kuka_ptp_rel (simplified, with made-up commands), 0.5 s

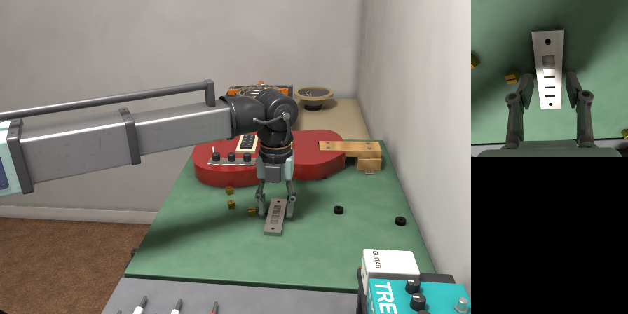R joints 59 89 149 152 0 -90 -56, 442 -651 25, 0 0 -100, -5 -100 0, 47. Torso joints 621. Base. Camera -322 -708 526, 88 16 -44, 16 -99 -5

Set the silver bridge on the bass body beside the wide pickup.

PTP_REL {A1 0.00, A2 -0.27, A3 0.1, A4 0.0, A5 0.00, A6 0.27, A7 0.00}
GRIP(6.9)
